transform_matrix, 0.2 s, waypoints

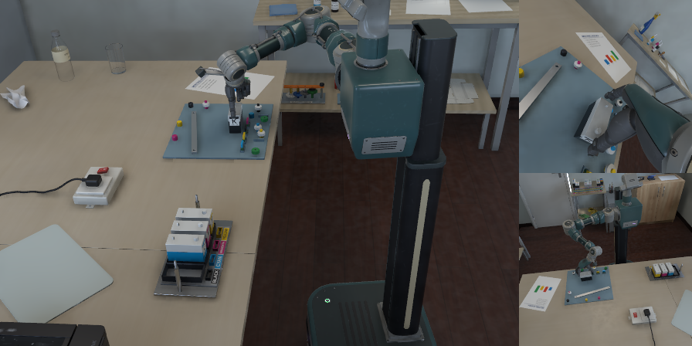R 404 -455 837, 0 0 -100, -9 -100 0, 96, tips 15 -12 123, 23 102 125, 6 106 125, -10 40 66, -21 39 60. Base. Camera 335 1285 1768, 0 -82 -57, -100 3 -5
matrix: 0.996 -0.090 -0.001 0.404 -0.090 -0.996 0.002 -0.455 -0.002 -0.002 -1.000 0.837; gripper: 0.096; thumb: 0.015 -0.012 0.123; index: 0.023 0.102 0.125; middle: 0.006 0.106 0.125; ring: -0.010 0.040 0.066; little: -0.021 0.039 0.060
base: 0.000 0.000 0.000

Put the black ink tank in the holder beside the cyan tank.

matrix: 0.996 -0.090 -0.001 0.404 -0.090 -0.996 0.003 -0.454 -0.001 -0.003 -1.000 0.829; gripper: 0.090; thumb: 0.015 -0.003 0.125; index: 0.023 0.104 0.125; middle: 0.006 0.098 0.125; little: -0.021 0.039 0.059
